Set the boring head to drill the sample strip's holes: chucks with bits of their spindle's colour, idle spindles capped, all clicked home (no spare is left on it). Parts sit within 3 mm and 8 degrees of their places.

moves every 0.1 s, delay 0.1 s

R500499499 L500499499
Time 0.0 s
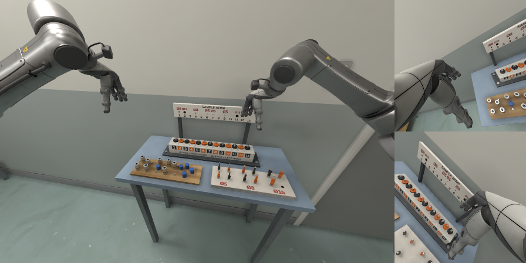C532 R554562371500600500491500600104t509490633i525612635m507613635r489613631e626545306 L427542367500600500509500400104t509510633i525388635m506387635r489387631e370540294 E494531

R500497499 L500497499
R500492499e499494502 L500492499e501494501
R500484498e499485501 L500484498e501486501
R500477498e498480502 L500477498e502480502
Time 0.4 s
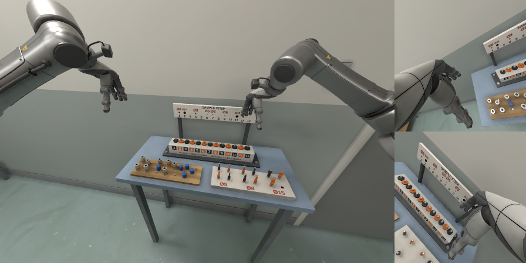C532 R554561371500600500491500600104t509490633i525612635m507613635r489613631e626546306 L427542367500600500509500400104t509510633i525388635m506387635r489387631e370541294 E494531

R500473498e497479503 L500474498e502478502
R499475499e498479503 L500475499e502479502
R499477499e498479502 L499477499e501480502
R500477499e499479502 L499477499e501479502
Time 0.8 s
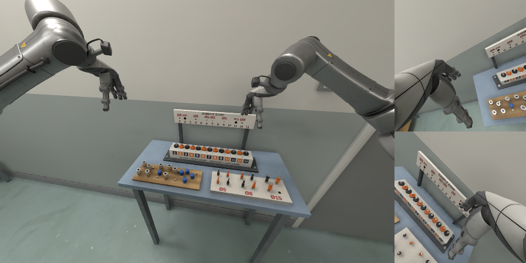C532 R554560371500600500491500600104t509490633i525612635m507613635r489613631e626546306 L427540367500600500509500400104t509510633i525388635m506387635r489387631e371540295 E494531

R500476499e499478501 L500476498e501478501
R500479498e499480501 L500479498e501480501
R500480498e499482502 L500480498e501482501
R500479499e498482502 L500479499e501481502
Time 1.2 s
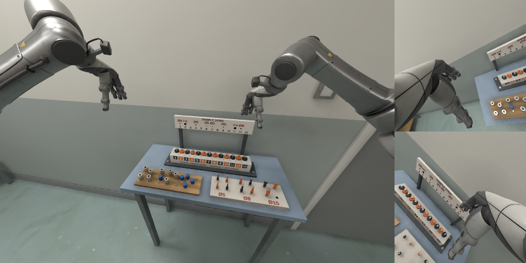C532 R554560371500600500491500600104t509490633i525612635m507613635r489613631e626545306 L426540366500600500509500400104t509510633i525388635m506387635r489387631e371540294 E494531

R500478499e498480502 L500478499e501480502
R500481499e499481501 L500482499e500482501
R500488499e500486501 L500488498e499487500
hold
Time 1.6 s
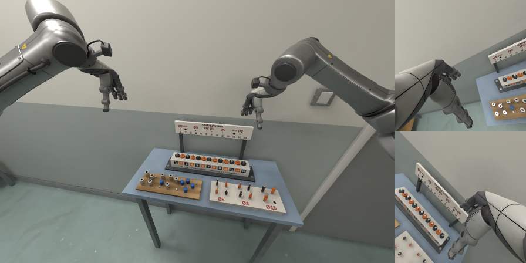C532 R554561371500600500491500600104t509490633i525612635m507613635r489613631e626546306 L427541366500600500509500400104t509510633i525388635m506387635r489387631e370540294 E494531

hold
hold
hold
hold
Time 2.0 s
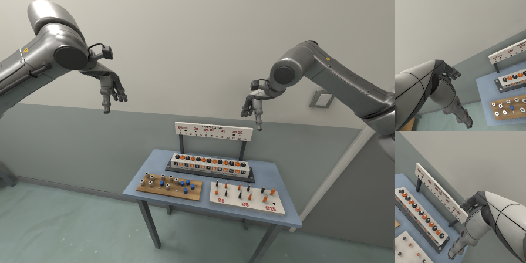C532 R554562371500600500491500600104t509490633i525612635m507613635r489613631e626546306 L427542366500600500509500400104t509510633i525388635m506387635r489387631e370540294 E494531

B500501497
B500506486
B501513468
B502520452
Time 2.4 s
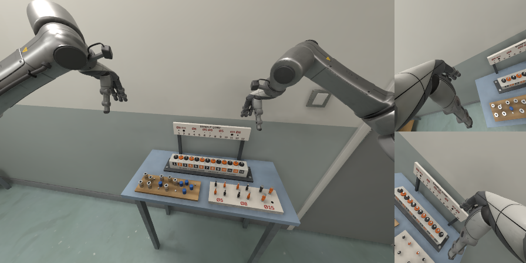C532 R554562371500600500491500600104t509490633i525612635m507613635r489613631e625546307 L427542366500600500509500400104t509510633i525388635m506387635r489387631e369540292 E494531

B502524441
L498500499 B502525438
B502524441
R500499498 B501520450
